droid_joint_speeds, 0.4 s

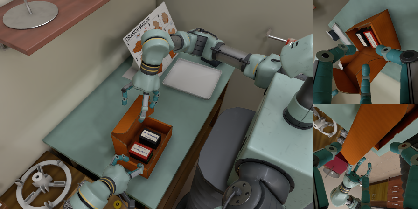R joints 82 18 -61 107 -133 118 37, 462 25 281, 7 36 -93, -99 -12 -12, 98, tips 0 -58 147, 49 29 147, -49 28 147. L joints 41 64 -48 117 -90 69 109, 405 179 155, 4 -78 -63, -3 63 -78, 43, tips 0 30 146, 25 -14 146, -26 -15 147. Torso joints 408. Base. Camera 137 451 933, 33 -55 -76, -86 -51 -1

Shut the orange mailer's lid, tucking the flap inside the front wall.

[0.44, -0.46, -0.64, -1.23, 0.21, 0.38, -0.71, 0.31, 0.000, 0.000, 0.000, 0.000, 0.000, 0.000, 0.000, 0.000, 0.000, 0.00, 0.00, 0.00, 0.01, 0.00, 0.00, 0.01, 0.69, 0.000, 0.000, 0.000, 0.000, 0.000, 0.000, 0.000, 0.000, 0.000, 0.000, 0.000, 0.000, 0.000]
